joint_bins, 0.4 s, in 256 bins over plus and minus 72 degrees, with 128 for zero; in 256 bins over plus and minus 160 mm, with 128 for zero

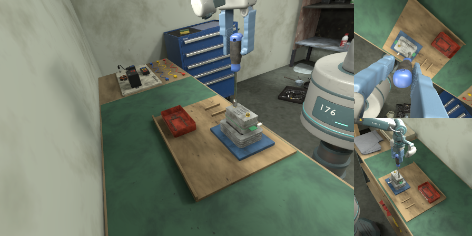R joints 19 16 101 0 63 148, 506 -168 1161, 0 0 -100, 22 -98 0, 43. Torso joints 243. Base. Camera 862 238 1317, -29 -77 -57, -87 46 -16

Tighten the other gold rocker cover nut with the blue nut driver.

125 129 126 128 129 40 123 128 128 128 128
